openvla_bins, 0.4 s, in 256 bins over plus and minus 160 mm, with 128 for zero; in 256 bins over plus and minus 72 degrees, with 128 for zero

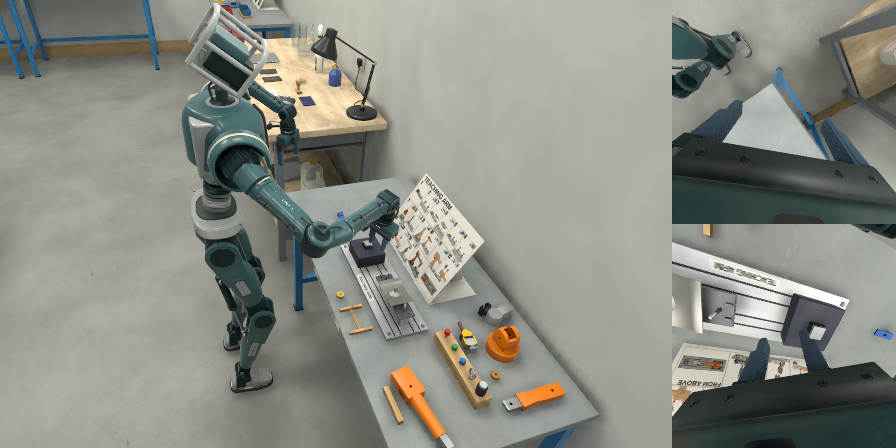R 146 68 1606, -10 68 73, -72 -55 42, 42. L -209 -295 2007, -4 78 62, 49 -53 70, 110. Base. Camera 1956, 5 -78 -62

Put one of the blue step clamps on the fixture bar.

99 85 199 144 102 102 97 127 127 128 128 128 128 255 128 128 128
